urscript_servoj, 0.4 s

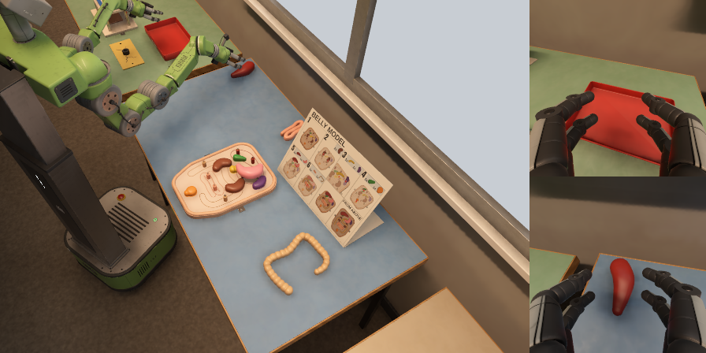R joints -3 18 58 28 4 -67 126, 799 -208 99, 74 -17 -65, -22 -98 0, 71, tips 18 -44 147, 18 43 147, -18 43 147, -18 -43 147. L joints 17 31 48 26 46 -68 75, 821 326 142, 79 -16 -59, -20 -98 0, 66, tips 18 41 147, 18 -41 147, -18 -38 147, -18 37 147. Torso joints 600. Base. Camera -467 -1255 1316, 50 35 -79, 57 -82 0
servoj([-0.0580, 0.3201, 1.0101, 0.4970, 0.0651, -1.1609, 2.2078]) # right
rq_move(112) # right
set_thumb([0.018, -0.044, 0.147]) # right
set_index([0.018, 0.043, 0.147]) # right
set_middle([-0.018, 0.043, 0.147]) # right
set_ring([-0.018, -0.043, 0.147]) # right
servoj([0.3009, 0.5487, 0.8368, 0.4495, 0.7982, -1.1784, 1.3116]) # left
rq_move(121) # left
set_thumb([0.018, 0.041, 0.147]) # left
set_index([0.018, -0.041, 0.147]) # left
set_middle([-0.018, -0.038, 0.147]) # left
set_ring([-0.018, 0.037, 0.147]) # left
set_torso([0.600])
set_base([0.000, 0.000, 0.0000])

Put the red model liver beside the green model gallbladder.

servoj([0.0058, 0.5154, 0.8388, 0.3968, 0.1075, -1.0396, 2.0761]) # right
rq_move(111) # right
set_thumb([0.018, -0.043, 0.147]) # right
servoj([0.3020, 0.5467, 0.8393, 0.4505, 0.8011, -1.1812, 1.3115]) # left
set_ring([-0.018, 0.036, 0.147]) # left
set_base([0.000, 0.000, 0.0002])
